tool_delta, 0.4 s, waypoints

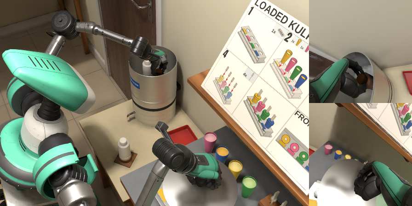R 114 863 518, 0 100 0, 95 -1 32, 25, tips 15 26 124, 21 66 125, 4 66 125, -12 61 122, -28 63 109. L -3 992 1124, -1 100 0, -59 -1 -80, 29, tips 14 -24 124, 23 -68 125, 6 -69 125, -10 -43 56, -22 -42 51. Base. Camera 1887, -1 73 69, 100 2 0

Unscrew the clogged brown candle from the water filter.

R500501499500500500485t501525492i499488496m500489495l500500500 L500500500500500603499t500501500i500501500m500500500r501500501l500500500 B501500500
